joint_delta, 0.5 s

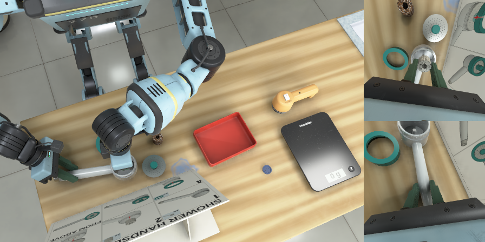R joints 81 47 -45 110 -107 75 -40, 553 -182 24, 30 48 -82, 95 -10 29, 26. L joints 119 1 -76 68 -100 100 152, 573 -33 83, 2 -1 -100, 100 -5 3, 31. Torso joints 316. Base. Camera 874 6 997, -37 15 -92, 28 96 4

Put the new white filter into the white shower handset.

R499501501500501499499474 L502485497479503505493469
